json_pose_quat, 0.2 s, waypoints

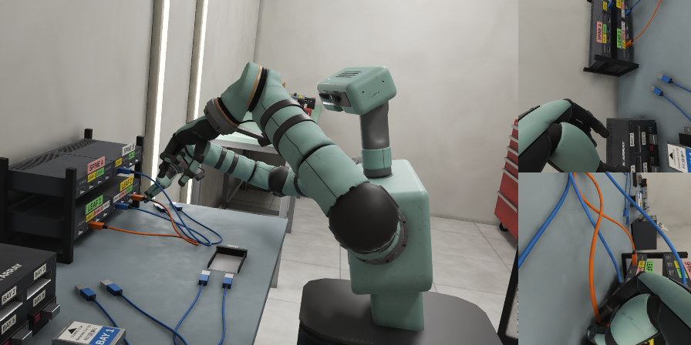R 677 -282 65, 59 0 -81, 1 100 0, 3, tips 13 28 104, 13 50 105, 6 37 61. L 445 344 314, 28 41 -87, -82 57 0, 26, tips 13 -13 105, 13 -66 106, 5 -37 62. Base. Camera 204 1256 561, 10 -97 -23, -98 -13 11
{"right": {"position": [0.677, -0.282, 0.065], "rotation": [0.310, 0.003, 0.951, -0.002], "gripper": 0.003, "thumb": [0.013, 0.028, 0.104], "index": [0.013, 0.050, 0.105], "middle": [0.006, 0.037, 0.061]}, "left": {"position": [0.445, 0.344, 0.314], "rotation": [0.228, -0.449, 0.856, 0.120], "gripper": 0.026, "thumb": [0.013, -0.013, 0.105], "index": [0.013, -0.066, 0.106], "middle": [0.005, -0.037, 0.062]}, "base": [0.000, 0.000, 0.000]}

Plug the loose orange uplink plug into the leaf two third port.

{"right": {"position": [0.679, -0.281, 0.066], "rotation": [0.309, 0.003, 0.951, -0.001], "gripper": 0.000, "thumb": [0.013, 0.033, 0.103], "index": [0.014, 0.045, 0.104], "middle": [0.006, 0.037, 0.059]}, "left": {"thumb": [0.012, -0.013, 0.105], "index": [0.013, -0.065, 0.106]}}
